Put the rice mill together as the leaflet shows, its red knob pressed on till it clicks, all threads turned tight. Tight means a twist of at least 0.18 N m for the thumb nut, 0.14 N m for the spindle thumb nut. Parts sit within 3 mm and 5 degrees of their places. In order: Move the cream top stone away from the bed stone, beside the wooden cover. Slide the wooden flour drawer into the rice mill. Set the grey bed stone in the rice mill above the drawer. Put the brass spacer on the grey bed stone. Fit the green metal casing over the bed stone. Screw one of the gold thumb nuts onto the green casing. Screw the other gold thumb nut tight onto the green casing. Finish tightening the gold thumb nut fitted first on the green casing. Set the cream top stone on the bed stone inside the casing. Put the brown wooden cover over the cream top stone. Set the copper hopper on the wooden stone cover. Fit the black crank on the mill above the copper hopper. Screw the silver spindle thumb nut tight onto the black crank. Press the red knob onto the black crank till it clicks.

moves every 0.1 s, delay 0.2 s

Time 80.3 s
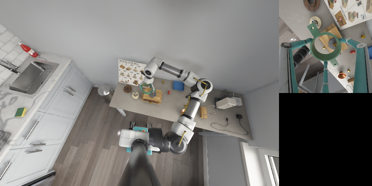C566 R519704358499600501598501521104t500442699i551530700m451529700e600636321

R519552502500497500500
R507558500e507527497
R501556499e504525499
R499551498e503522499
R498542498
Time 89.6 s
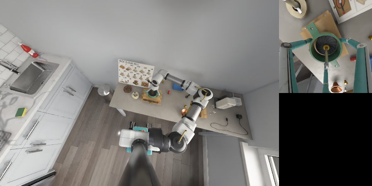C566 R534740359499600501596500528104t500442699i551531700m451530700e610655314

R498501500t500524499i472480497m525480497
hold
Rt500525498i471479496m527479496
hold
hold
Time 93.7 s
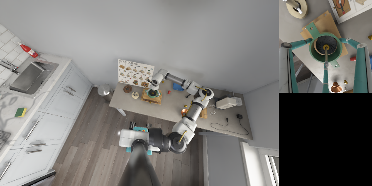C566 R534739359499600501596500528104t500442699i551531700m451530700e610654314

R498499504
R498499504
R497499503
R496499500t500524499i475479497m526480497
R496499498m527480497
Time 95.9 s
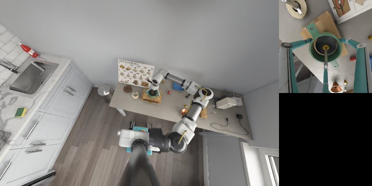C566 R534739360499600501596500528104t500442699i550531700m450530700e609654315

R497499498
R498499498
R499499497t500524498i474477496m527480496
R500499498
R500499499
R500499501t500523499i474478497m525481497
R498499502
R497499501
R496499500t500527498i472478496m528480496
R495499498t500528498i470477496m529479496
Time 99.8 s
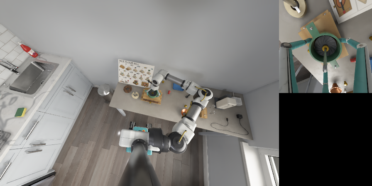C566 R535741360499600500596500529104t500441699i550530700m451529700e610655315

R499499497
R500499498
R501499499m525481497
R500499500
R499500500
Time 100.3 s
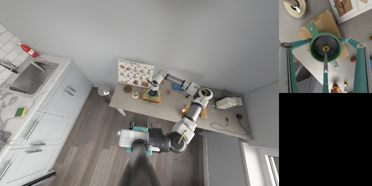C566 R535742360499600500596501529104t500441699i550530700m451529700e610656315

R498501500m526480496
R498502500
hold
R499500499
hold
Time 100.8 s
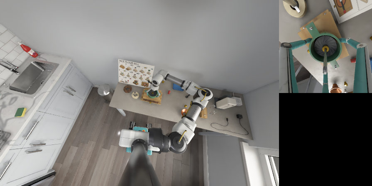C566 R535743360499600500596500529104t500441699i550530700m450529699e610656315

hold
R499500499t500513500i487489500m513490500
Rt500500501i500500501m500500501
Rt500499500i501500500m499500500
Rt500499500i501501500m499501500
Rt500498500i501501500m499501500
Rt500498500i502501500m498501500
Rt500493500i507503500m493504500
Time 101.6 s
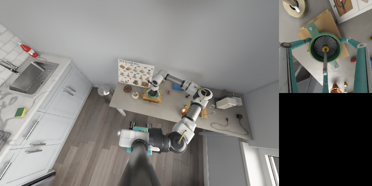C565 R535743360499600500596500529109t500439699i552531700m449530700e610656315

Rt500495500i505502500
hold
hold
R499493499
R499483499
R499469499e502485498
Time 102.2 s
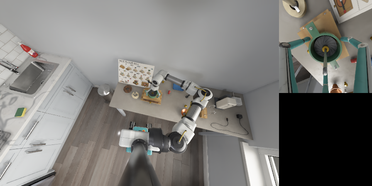C565 R535743360499600500596500529122t500433699i558534700m442534700e610656315

R498455499e502478498
R498446499e503474498
R499441499e503472496
R501439501
R504438506500498500500
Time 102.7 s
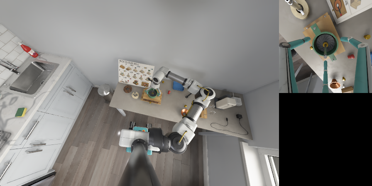C565 R535728360499600501596500529122t500433699i558534700m442534700e611649314

R513448517500496499500t500507501i496497500m504497500
R525466533500492499500t500512501i492495500m509495500
R535489545499490499500t500512500i491494500m510494500
R542508553499488500500t500511500i490494500m510494500
R543524554500487500500t500511500i490494500m510494500
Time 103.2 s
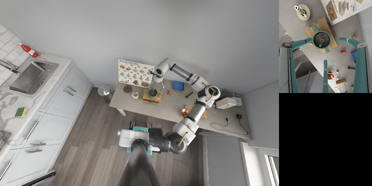C565 R541711369500600501594500535103t500444700i551529700m449529700e611642314

R542535553501486500500t500512500i490494500m510494500
R540543550501486499500t500512500i490494500m510494500
R538547548501486499500t500512500i489494500m510494500
R538550547501488499500t500512500i489494500m511494500
R537551547501490499500t500512500i489494500m511494500
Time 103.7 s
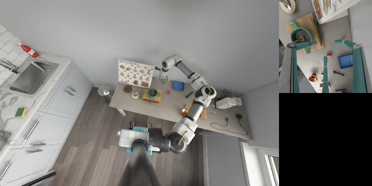C566 R557723389499600499586501551066t500462700i535520700m465520700e608649316

R537550546501493499500t500506500i495497500m509495500
R534549543t500504500i495497500m505497500
R527545534t500504499i495497499m504498499
R517538522t500501500i497498500m501499500
R509528511
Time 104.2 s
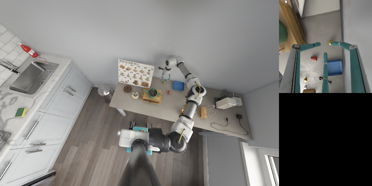C566 R571743406500600498581501559040t500475700i523513700m477513700e599659322

R503516504
hold
R499502500
hold
hold
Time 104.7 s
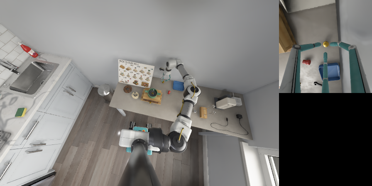C566 R574750409500600499581500559039t500474700i522513700m477513700e596663324

hold
R500506499
R501515499
R501525499
R501530500
R500528499
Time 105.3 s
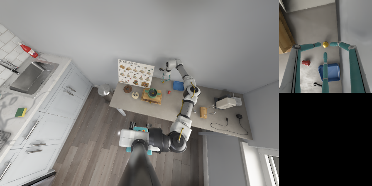C566 R574753409500600500581500559039t500474700i522513700m477513700e596665324

R500523499
R499515499501500500500
hold
hold
Rt500504500i497498500m503499500
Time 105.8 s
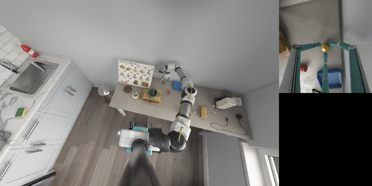C566 R575763409500600500581500559039t500474700i522513700m477513700e594670324

Rt500509500i492496500m508496500
Rt500503499i496498499m503498499
Rt500510497i487493496m512493496
R499498498t500501500i496498500m501499500
Rt500504499i495497499m505497499
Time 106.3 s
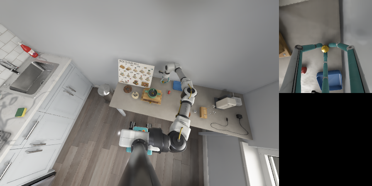C566 R575764410500600500581500559027t500480699i516510699m482510699e594670324

Rt500509497i488493496m513492496
Rt500516495i482489492m520488492
Rt500515495i482489492
Ri481489492m519489492
R499497499m520488492
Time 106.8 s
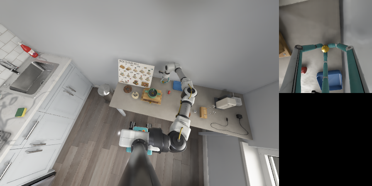C566 R575763409500600500581500559022t500483699i514508699m484509699e594670324

R499490499t500515495i480488492
R499481499i480488491m521487491
R499470499t500516495i479488491
R499463499m522487491
R499463499t500517494i477487490m524486490
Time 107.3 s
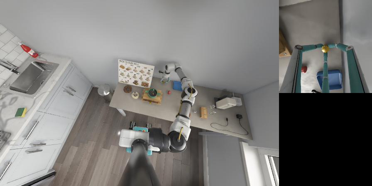C566 R574762409500600500581500559021t500483698i514508699m485509699e594669324

R499467499t500519493i475485488m526484488
R499477498
R499486498
hold
hold
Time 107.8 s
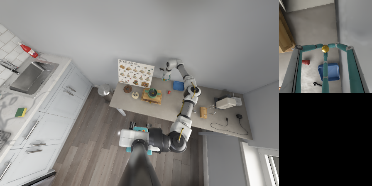C566 R575749410500600500581500559021t500483698i514508699m485509699e597662323

R499498499
hold
hold
R493491494
R485482488500499500500
R474469479500496500500e513482493
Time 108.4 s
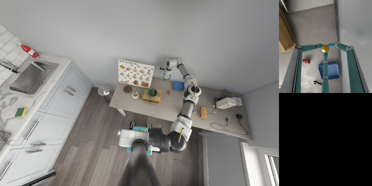C566 R575748409500600500581500559021t500483698i514508699m485509699e597662323

R463460472500491500500
R454454465500484500500
R449454461499477500500
R446458458499468500500
R446462458499462500500
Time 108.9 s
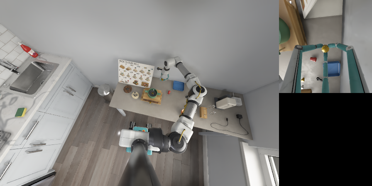C566 R561734400500600501572499570021t500483698i514508699m485509699e603654320

R447467459499457500500
R448471460499454500500
R449474461499453500500
R450478461499453500500
R450482461499453500500
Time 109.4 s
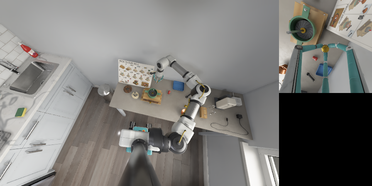C566 R541722385500600500524499597021t500483698i514508699m485509699e603648320

R450486461500453500500e487493508
R450494462500454500500e487496508
R452504464500457500500e484500510
R461517470499466500500
R472525478499475500500
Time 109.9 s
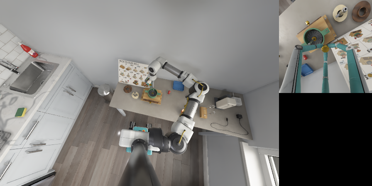C565 R523718370500600501464499593021t500483698i514508699m485509699e598645323

R483529487499486501500
R491527493
R496519497
hold
hold
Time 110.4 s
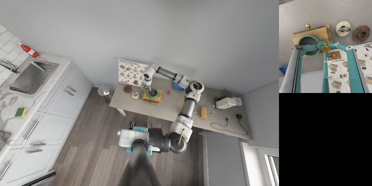C566 R516728365500600500444500583021t500483698i514508699m485509699e595651325

hold
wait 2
R500502498
R500504498
R500505498
R499504498
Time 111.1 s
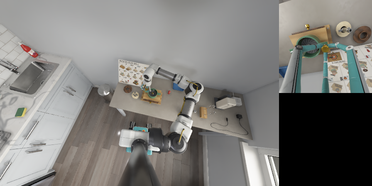C566 R516730365500600500444500583021t500483698i514508699m485509699e595652325

R499504499
R498503499t500518494i474486488
R499502499
hold
hold
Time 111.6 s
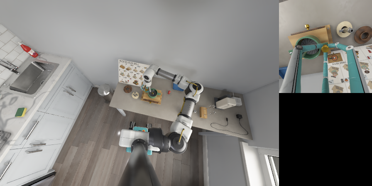C566 R516732365500600500444500583021t500483698i513508699m485509699e595652325

hold
R498502499
R498505499500501500500
R498505499500510500500
R499503499500523499500
R499501499500540499500
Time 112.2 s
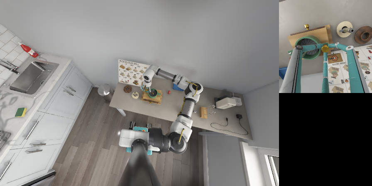C566 R516733365500600500445500583021t500483698i513508698m485509699e595653325

R499501499500555499500
R499501499500566500500
R499501499500573500500e502500499
R499501499500576500500
R499501499500577500500
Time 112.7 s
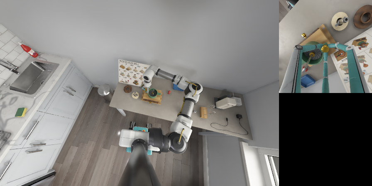C565 R516733365500600500501500600021t500483698i513508698m485509699e595654326

R499501498500577500500
R499501498500578500500
R499501498499578500500
R498501498499578500500e500500500
R498501498499578500500
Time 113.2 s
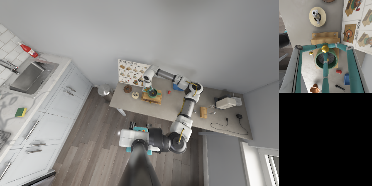C565 R516733365500600501579500561021t500483698i514508698m485509699e595653326

R498501498500578499500
R498501498500578499500
R498501498500578500500
R498501498500578500500
R498501498500578500500
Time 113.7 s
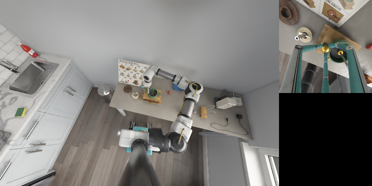C565 R516733365500600500593500464021t500483698i514508698m485510698e595653326

R498501498500577500500
R497501499500577500500i473487488m525482487e500500500
R498501499500578500500
R497501499500578500500
R497500499500578500500
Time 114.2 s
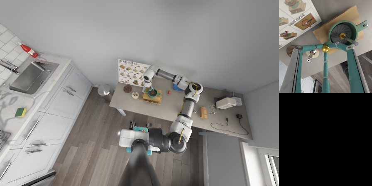C565 R516733365500600500508500400021t500483698i514508698m486509698e595653326

R498500499500578500500
R498500499500578500500e500500500
R498500499500577500500
R498500499500575500500
R498500500500571500500
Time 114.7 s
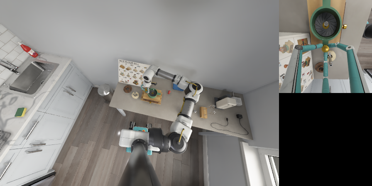C565 R516733365500600500419500441021t500483698i514508698m485509698e594652326

R498500500500559500500
R498500500500546500500
R498500499500529500500
hold
hold
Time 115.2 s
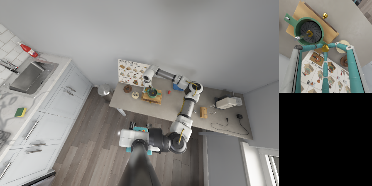C565 R516732365500600500402500519021t500483698i514508698m485509698e594652326

hold
R499500499
hold
Rt500514496i480491492m519487492
Rt500505499i493497498m507496498
R499499500t500499500i501500500m499500500
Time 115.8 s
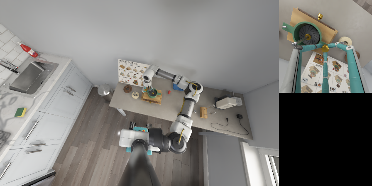C565 R516732365500600500404500528024t500481699i515508698m484509699e595652326

R500498500t500499500i501501500m499500500
R500498500500498500500t500498500i501501500m499501500
R500497500500488500500t500498500i501501500m498501500
R500498499500476500500t500497500i502501500m497501500
R499498499500458500500t500498500m498501500e501497499
R499499499500444500500
R499499499500433500500i501501500
R499500499500427500500t500499500i502502500m499501500
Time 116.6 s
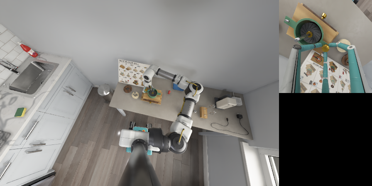C566 R516733365500600500400500501031t500478699i518510699m481511699e595652325

R499499499500423501500t500498501i503502501m498501501
R499499499500422501500
R499499499500421501500
R499499499501421500500m499501500
R499499499501421500500
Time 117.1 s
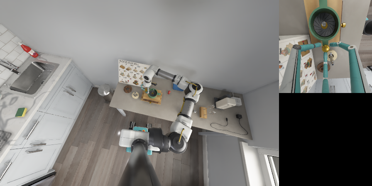C566 R516733365500600500443499418036t500476700i521512700m479512700e595654325

R499499499501421500500
R499499499500421500500e502498499
R499499499500421500500
R499499499500421500500t500499500
R498499499500422500500
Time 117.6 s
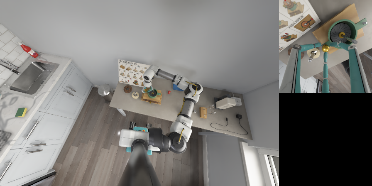C566 R516733365500600500542500409037t500476700i521512700m478513699e595654326

R498498499500422500500
R498499499500422501500
R499499499500421501500
R499499499500421501500
R499499499500421500500
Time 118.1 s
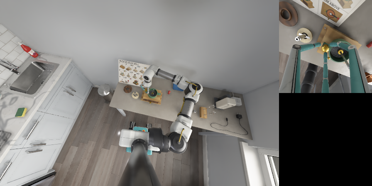C566 R516733365500600500600500490037t500475700i521512700m478513699e595654326

R499499499501421500500e502498499
R499499499501421500500
R499499499500421500500
R499499499500421500500
R499499499500422500500
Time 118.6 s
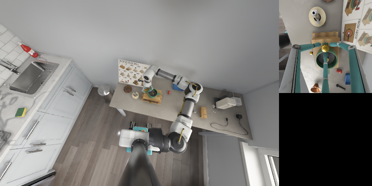C566 R516733365500600500566500575037t500475700i521512700m478513699e595653325

R498499499500424500500
R499499499500428500500t500503500i497498500m502499500
R499499499500440500500t500509500i495497500m507496500
R499499499500453500500t500506500m509495500
R499499499500471500500t500506500i495497500m504497500
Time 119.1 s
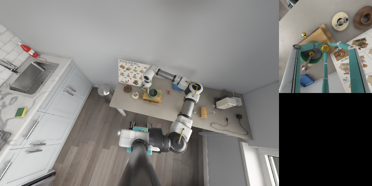C566 R516733365500600500471500596036t500475700i521512700m478513699e595654325

Rt500502499i498499499
R499499499500496500500t500510497i489493496m510495496
R499499499500502500500t500516494i481488492m520490492
R499499499500513500500t500516494i481488492m520490492e500497500
R499498499500525500500
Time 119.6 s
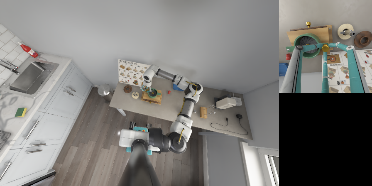C566 R516733365500600500435500576023t500483699i515510699m485508699e595654325

R498498499500542500500
R498498499500556500500i481488492
R498498499500567499500
R498498499500573499500
R498498499500576499500
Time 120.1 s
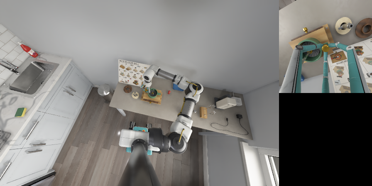C566 R516733365500600500474500597021t500483699i516509699m486509699e595653325

R499498500500578500500
R499498500500579500500e502498499
R499498500500579500500t500517494i478488491m521487491
R499498500500579499500t500516495i479489492m519488492
R499498500500578499500t500518494i477487490m522487490
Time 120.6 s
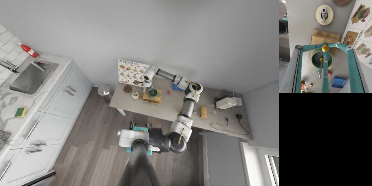C566 R516733365500600500568500573021t500483699i516508699m486509699e595653325

R499498500500578499500t500520493i475485489m525486489
R499498499500578500500t500521492i474485488m526485488
R499498499501579500500
R499498499500579500500
R499498499500579499500e500498500
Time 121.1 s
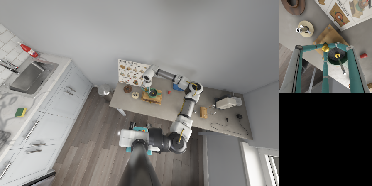C566 R516733365500600500598500479021t500484699i515509699m486508699e595653325

R500498499500578499500
R499498499500578499500t500517494i478486490m522487490
R500498499500578500500t500520494i475485489m525485489
R500498499500579500500t500521493i474484488m527485488
R500498499500579500500t500517494i477487490m523487490
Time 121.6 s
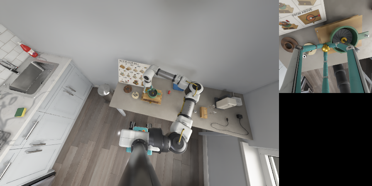C566 R516733364500600500532500405021t500484698i515509699m486508699e595652325

R499498499500579499500t500519493i475485489m525485489
R499498499500578499500t500520493i474484488m526484488e500498500
R499498499500578499500m527484488
R499497499500578500500
R499498499500576500500
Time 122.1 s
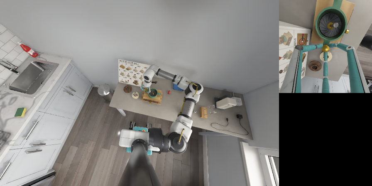C566 R516733365500600500434500425021t500484699i515509699m486509699e595652325

R499498499500572500500
R499498498500560500500t500517494i477487490m522486490
R499497498500547500500t500514496i481489492m518489492
R499497499500529500500
hold
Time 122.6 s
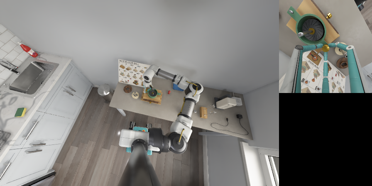C566 R516733365500600500400500508021t500484699i515509699m486509699e596653325

R499498499500506500500
hold
hold
hold
Rt500511497i485492495m513491495
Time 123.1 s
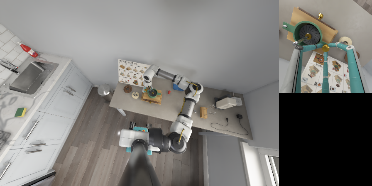C566 R516733365500600500404500527021t500483699i516509699m486509699e596653325

Rt500504499i495497498m505497498
Rt500499500i501500500m499500500
Rt500499500i501501500m499501500
Rt500498500i501501500m499501500
Rt500498500i502501500m498501500
Rt500495500i504502500m496502500
Rt500495500m495502500
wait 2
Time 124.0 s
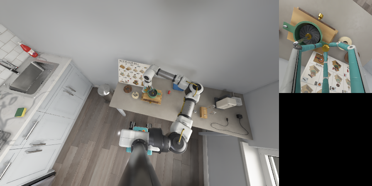C566 R516732365500600500404500527034t500477699i521512699m481512699e595653325

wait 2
R499500499500498500500
R499500499500489500500
R499499499500476500500e500498500
R499499499500459500500
R498499499500444500500
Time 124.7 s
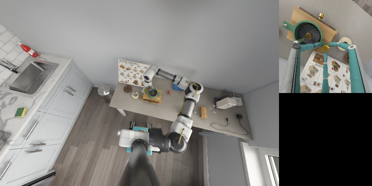C566 R516733365500600500402500518036t500475699i522512699m479512699e595653325

R498499499500433500500
R499499499501427500500
R499499499501424500500
R499499499501422500500e501500499
R499499499500422500500
